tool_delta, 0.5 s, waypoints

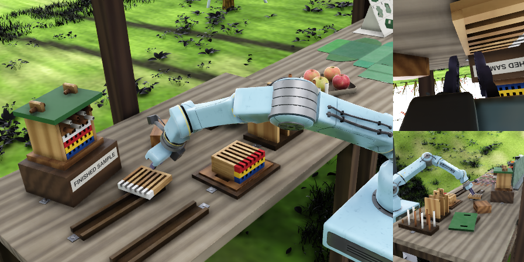R -161 706 1150, -47 82 31, -56 -1 -83, 22. Base. Camera 771, -4 47 88, 100 8 0

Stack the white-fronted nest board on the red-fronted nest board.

R510507516500499498500 B500500500
